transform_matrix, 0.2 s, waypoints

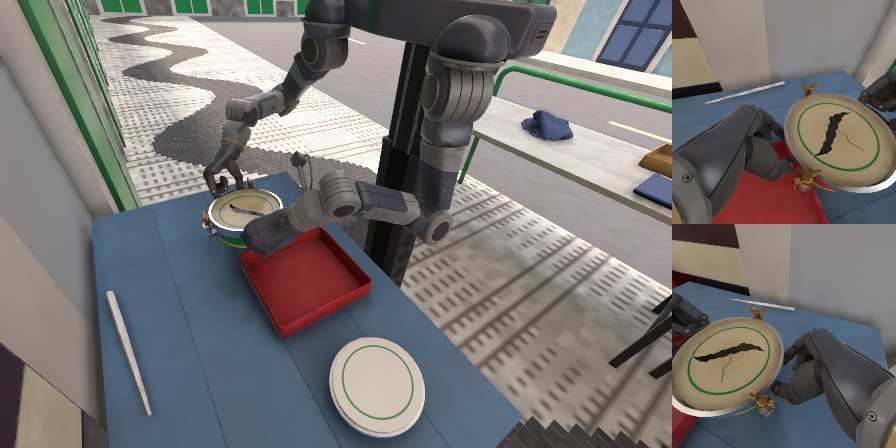R 429 -119 111, -1 57 -82, 100 1 0, 16, tips 13 25 124, 15 68 125, 6 44 72, -10 41 65, -22 40 59. L 435 50 109, -5 -58 -81, -100 7 0, 16, tips 13 -25 124, 15 -68 125, 6 -44 73, -10 -40 65, -21 -39 58. Base. Camera 633 536 577, -51 -58 -64, -79 61 7
right matrix: -0.010 1.000 -0.006 0.429 0.822 0.012 0.569 -0.119 0.569 0.001 -0.822 0.111; gripper: 0.016; thumb: 0.013 0.025 0.124; index: 0.015 0.068 0.125; middle: 0.006 0.044 0.072; ring: -0.010 0.041 0.065; little: -0.022 0.040 0.059
left matrix: -0.057 -0.997 -0.046 0.435 -0.809 0.073 -0.584 0.050 0.585 0.004 -0.811 0.109; gripper: 0.016; thumb: 0.013 -0.025 0.124; index: 0.015 -0.068 0.125; middle: 0.006 -0.044 0.073; ring: -0.010 -0.040 0.065; little: -0.021 -0.039 0.058
base: 0.000 0.000 0.000

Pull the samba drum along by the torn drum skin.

right matrix: -0.010 1.000 -0.007 0.430 0.822 0.012 0.569 -0.119 0.569 0.000 -0.822 0.111; gripper: 0.015; thumb: 0.016 0.025 0.125; index: 0.015 0.068 0.126; little: -0.021 0.040 0.059
left matrix: -0.057 -0.997 -0.048 0.434 -0.808 0.075 -0.584 0.049 0.586 0.005 -0.810 0.110; gripper: 0.015; thumb: 0.016 -0.026 0.124; index: 0.016 -0.068 0.125; ring: -0.010 -0.041 0.065
base: -0.005 -0.007 -0.005
